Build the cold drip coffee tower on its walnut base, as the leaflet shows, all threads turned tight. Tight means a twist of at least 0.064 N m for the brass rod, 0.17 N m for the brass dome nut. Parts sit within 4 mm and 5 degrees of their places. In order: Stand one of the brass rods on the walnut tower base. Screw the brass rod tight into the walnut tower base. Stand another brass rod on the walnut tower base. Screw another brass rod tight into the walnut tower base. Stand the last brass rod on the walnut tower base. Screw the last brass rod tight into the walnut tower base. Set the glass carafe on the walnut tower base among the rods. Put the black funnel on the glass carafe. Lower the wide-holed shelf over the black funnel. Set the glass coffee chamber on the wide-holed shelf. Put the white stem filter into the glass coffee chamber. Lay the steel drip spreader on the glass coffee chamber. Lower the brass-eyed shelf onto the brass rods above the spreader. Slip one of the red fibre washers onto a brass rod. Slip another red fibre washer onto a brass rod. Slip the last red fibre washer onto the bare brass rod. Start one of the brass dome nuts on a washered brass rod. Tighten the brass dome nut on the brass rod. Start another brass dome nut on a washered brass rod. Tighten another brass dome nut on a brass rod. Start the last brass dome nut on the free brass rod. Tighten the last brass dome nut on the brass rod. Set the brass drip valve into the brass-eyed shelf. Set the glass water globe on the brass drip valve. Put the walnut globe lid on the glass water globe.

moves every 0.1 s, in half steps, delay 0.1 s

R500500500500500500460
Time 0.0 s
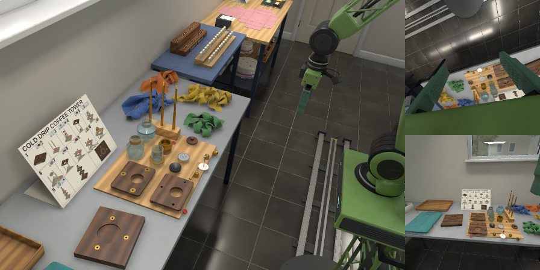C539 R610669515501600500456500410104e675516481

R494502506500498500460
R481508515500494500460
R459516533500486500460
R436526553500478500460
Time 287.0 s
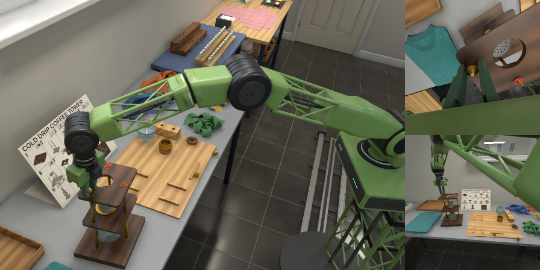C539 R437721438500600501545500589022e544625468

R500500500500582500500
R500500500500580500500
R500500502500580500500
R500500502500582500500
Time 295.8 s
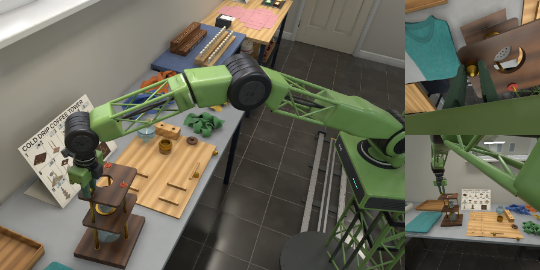C539 R437721438500600500529500596022e544624469

R500500502500574500500
R500500502500580500500
R500500502500580500500
R500500500500580500500
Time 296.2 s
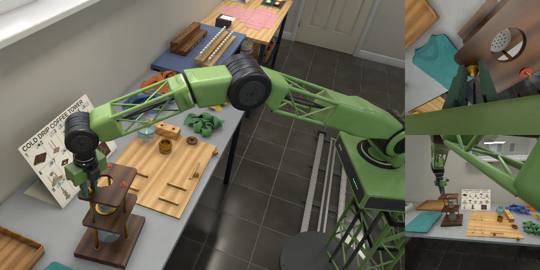C539 R437721438500600500570500572022e544624468

R500500502500582500500
R500500502500582500500
R500500502500580500500
R500500502500580500500
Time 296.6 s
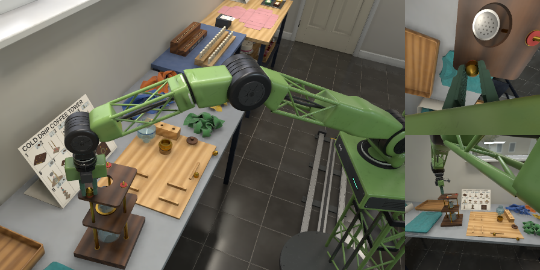C539 R437721438500600500598500519022e544625468

R500500502500582500500
R502500502500582500500
R502500502500580500500
R502500502500580500500
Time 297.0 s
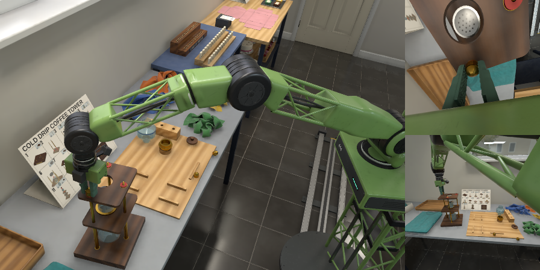C539 R437721438500600500591500459022e544625468

R502500502500580500500
R502500502500582500500
R502500502500582500500
R502500502500580500500
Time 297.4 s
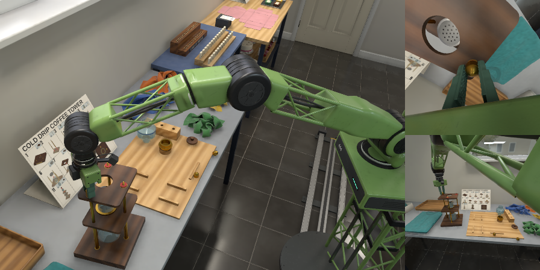C539 R437721438500600500551500414022e544625468

R502500502500580500500
R502500502500580500500
R502500500500582500500
R502500500500582500500
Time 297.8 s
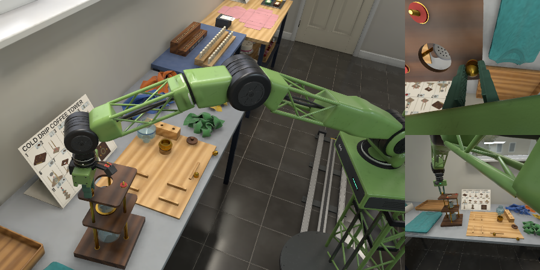C539 R437721438500600500493500400022e544625469

R502500500500580500500
R502500500500580500500
R502500500500580500500
R502500500500580500500
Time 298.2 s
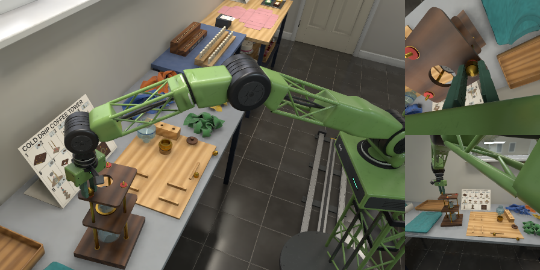C539 R437721439500600500437500422022e544625469

R502500500500582500500
R502500500500582500500
R502500500500580500500
R502500500500580500500
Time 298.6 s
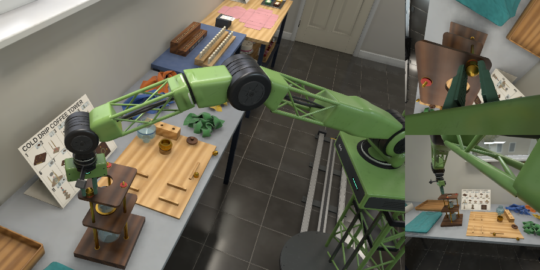C539 R437721439500600500406500466022e544625469

R500500500500580500500
R500500500500582500500
R500500500500582500500
R500500500500580500500
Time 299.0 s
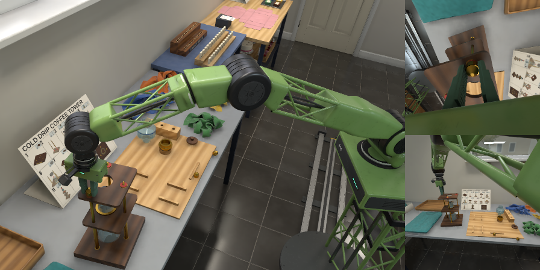C539 R437721439500600500403500525022e544625469

R500500500500580500500
R500500500500580500500
R500500500500562500500
R500500500500530500500
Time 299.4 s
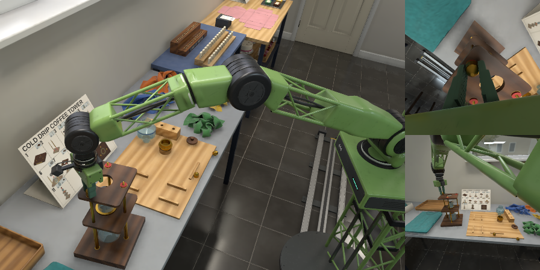C539 R437721439500600500441500581022e544625469

hold
hold
R500500500500500500510
hold
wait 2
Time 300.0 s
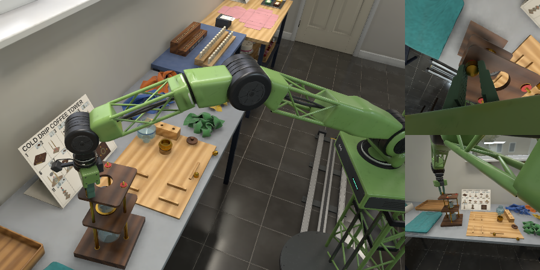C539 R437721439500600500453500588022e544625469

hold
hold
R500500500500494500500
R500500500500466500500
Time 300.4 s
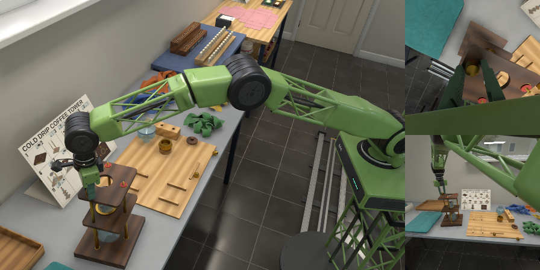C539 R437721439500600500452500588032e544625469

R500500500500436500500
R500500500500422500500
R500500500500420500500
R500500500500420500500
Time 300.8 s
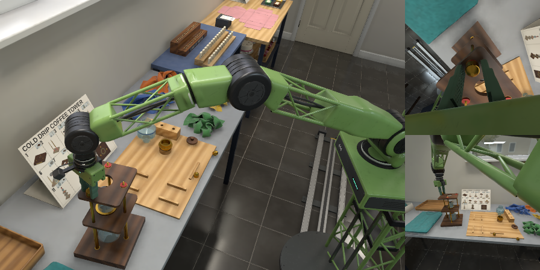C539 R437721439500600500417500556032e544625469

R500498500500420500500
R500498500500420500500
R500500500500420500500
R500502500500418500500
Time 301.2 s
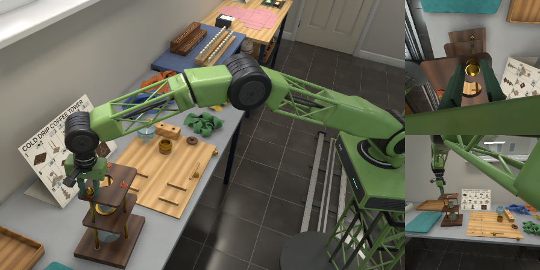C539 R437721439500600500400500499032e544624469

R500500500500418500500
R500500500500420500500
R500500500500420500500
R500500500500420498500
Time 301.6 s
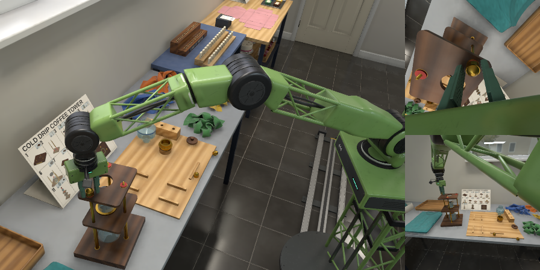C539 R437721439500600500419500442032e544624469

R500500500500420500500
R500500500500420500500
R500498500500418500500
R500500500500418500500
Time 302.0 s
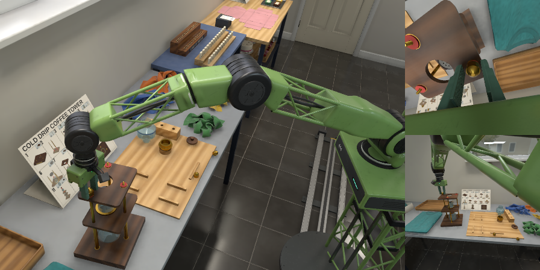C539 R437721439500600500467500406032e544625469

R500502500500420500500
R500500500500420500500
R500500500500420500500
R500500500500420500500
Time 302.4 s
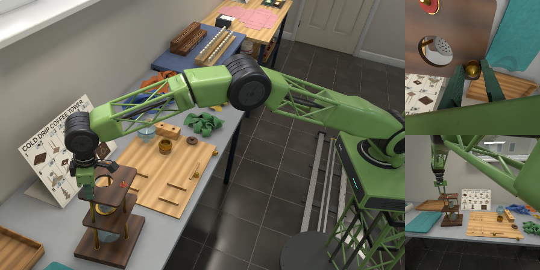C539 R437721439500600500527500404032e544625469

R500498500500420500500
R500500500500418500500
R500500500500418500500
R500500500500420500500
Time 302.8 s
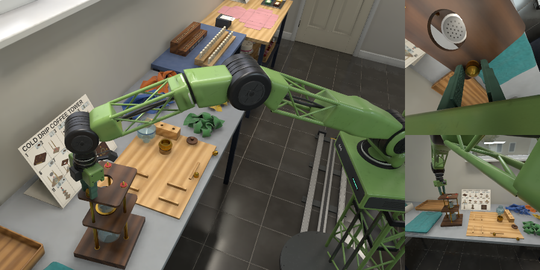C539 R437721439500600500577500437032e544624469

R500502500500420500500
R500500500500420500500
R500500500500420500500
R500500500500420500500
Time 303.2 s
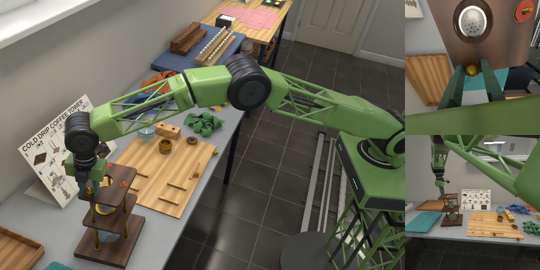C539 R437721439500600500599500485032e544625469

R500500500500418500500
R500500500500418500500
R500500500500420500500
R500500500500420500500
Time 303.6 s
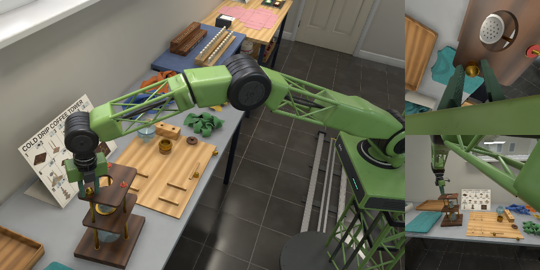C539 R437721439500600500586500551032e544625469

R500500500500420500500
R500500500500420500500
R500500500500424500500
R500500500500452500500
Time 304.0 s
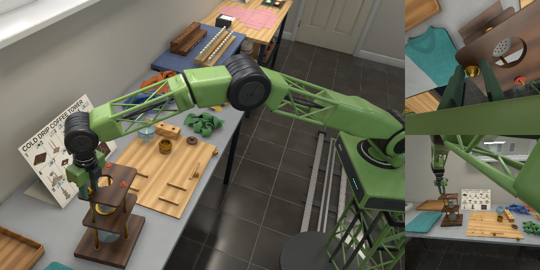C539 R437721439500600500542500591032e544625469

hold
R500500500
R500500500500500500468
hold
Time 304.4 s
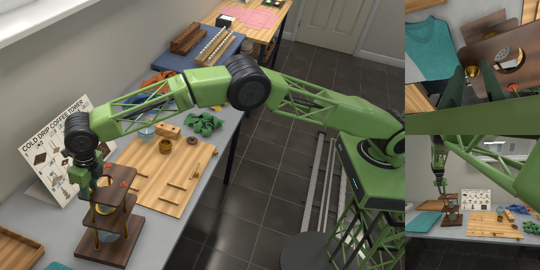C539 R437721439500600500529500596032e544625469

R500500500
hold
R500500500500506500500
R500500500500534500500
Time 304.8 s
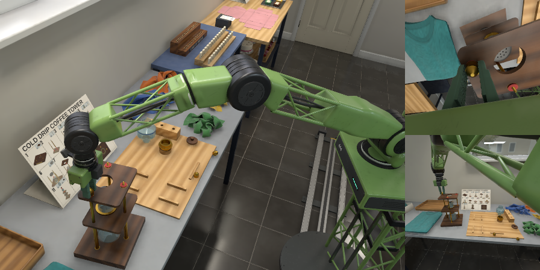C539 R437721438500600500529500596022e544625468

R500500500500564500500
R500500500500578500500
R500500500500582500500
R500500500500582500500
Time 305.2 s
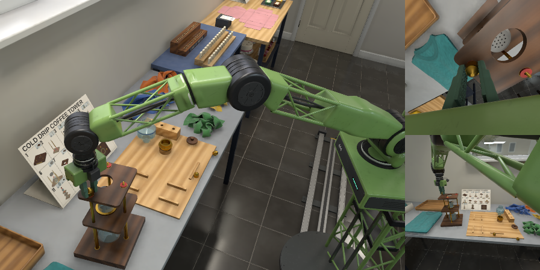C539 R437721438500600500564500577022e544625469

R500500502500580500500
R500500502502580500500
R500500500502582500500
R500500500500582500500
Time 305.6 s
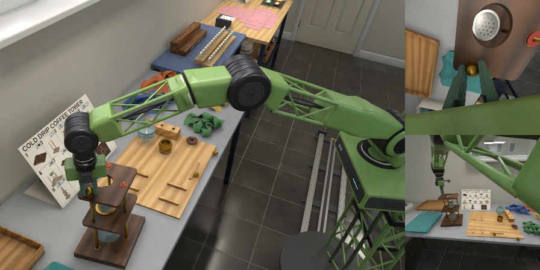C539 R437721438500600500598500519022e544625468

R500500500500580500500
R500500502500580500500
R500500500500580500500
R500500500500580500500
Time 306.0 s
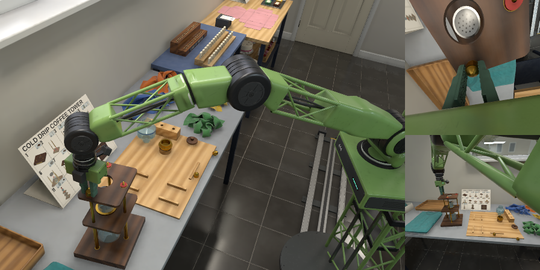C539 R437721438500600500594500466022e544625469

R500500500500582500500
R500500502500582500500
R500500502502580500500
R502500500502580500500
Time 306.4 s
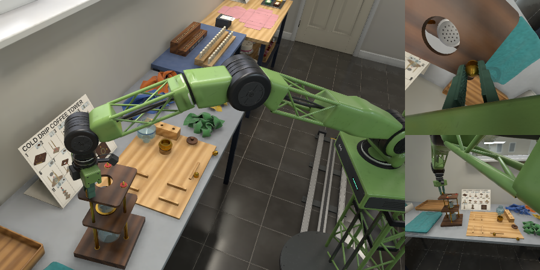C539 R437721438500600500551500414022e544625469

R502500500500580500500
R500500500500580500500
R500500502502582500500
R500500500500582500500
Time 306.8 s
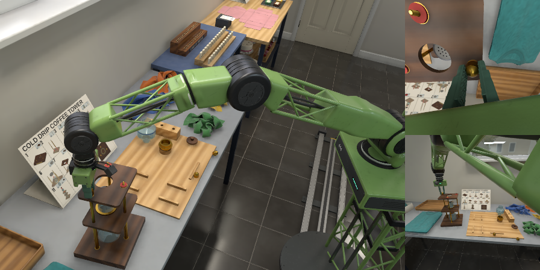C539 R437721438500600500493500400022e544625469

R502500500500580500500
R502500500502580500500
R500500500502582500500
R500500500500582500500
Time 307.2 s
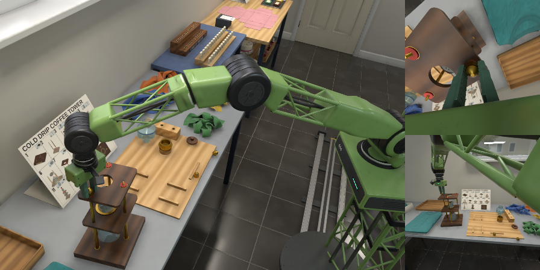C539 R437721439500600500437500422022e544625469

R500500500500580500500
R500500500500580500500
R500500500500580500500
R500500500500580500500
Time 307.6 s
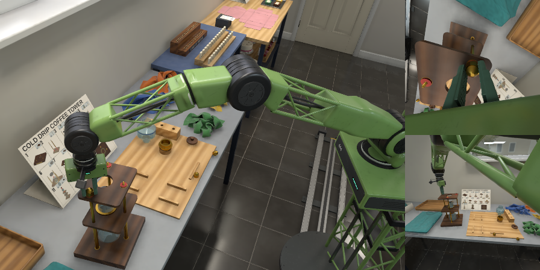C539 R437722439500600500406500465022e544625469

R500500500500582500500
R500500500500582500500
R500500500500580500500
R500500500500580500500
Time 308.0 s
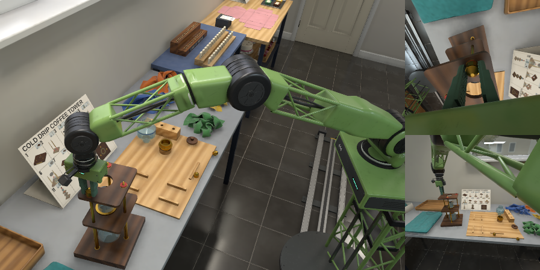C539 R437722439500600500406500533022e544625469

R500500500500580500500
R500500500500580500500
R500500500500576500500
R500500500500548500500
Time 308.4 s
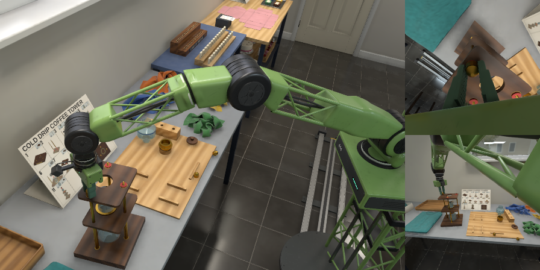C539 R437722438500600500441500581022e544625469

hold
hold
hold
R500500500500500500510
hold
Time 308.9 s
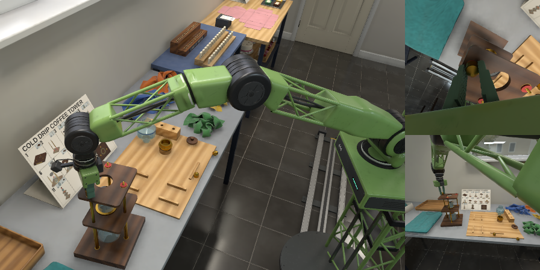C539 R437722438500600500453500588022e544625469

hold
hold
R500500500500482500500
R500500500500450500500
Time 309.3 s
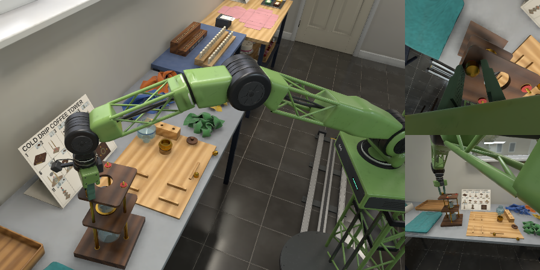C539 R437722439500600500453500588032e544625469

R500500500500426500500
R500500500500420500500
R500500500500420500500
R500500500500420500500
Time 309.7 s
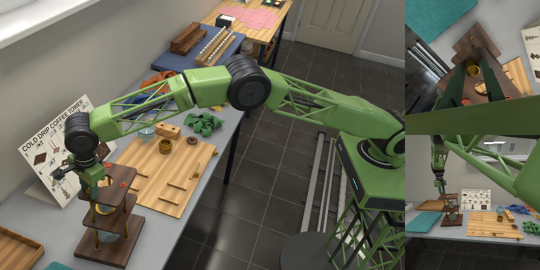C539 R437722439500600500418500557032e544625469

R500500500500420500500
R500500500500418500500
R500500500500418500500
R500498500500420500500
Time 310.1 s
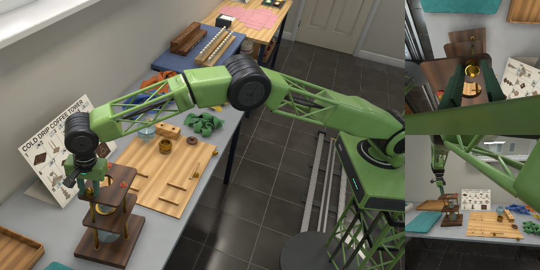C539 R437722439500600500400500499032e544625469

R500498500500420500500
R500500500500420500500
R500502500500420500500
R500500500500418500500
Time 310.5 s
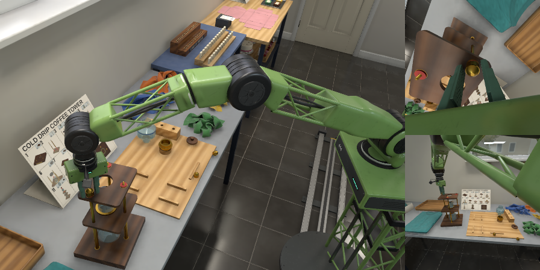C539 R437721439500600500414500448032e544625469

R500500500500418500500
R500500500500420500500
R500500500500420500500
R500500500500420500500
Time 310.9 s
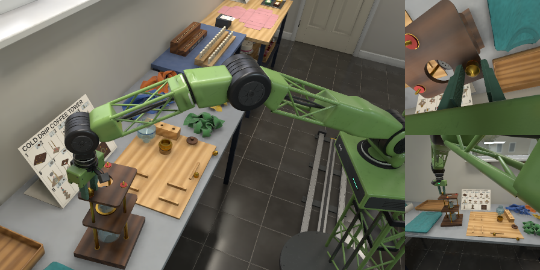C539 R437722439500600500467500406032e544625469

R500500500500420500500
R500500500500420500500
R500500500500420500500
R500500500502418500500
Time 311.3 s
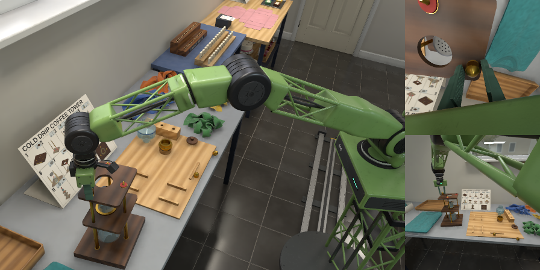C539 R437722438500600500527500404032e544625469

R500500500502418500500
R500500500500420500500
R500500500500420498500
R500500500500420498500
